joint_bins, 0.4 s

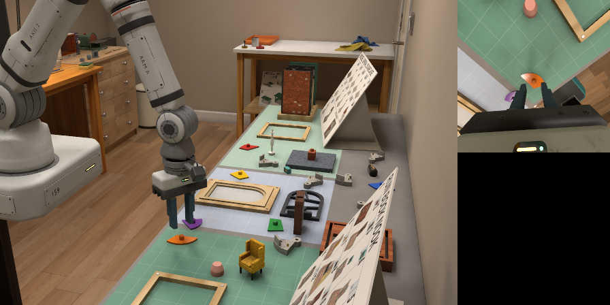R joints 5 33 124 0 23 33, 486 -40 55, 0 0 -100, -62 -79 0, 30. Torso joints 499. Base. Camera 848 -931 580, -25 90 -36, 96 27 0

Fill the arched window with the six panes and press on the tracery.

128 129 128 128 127 128 70 128 128 128 128
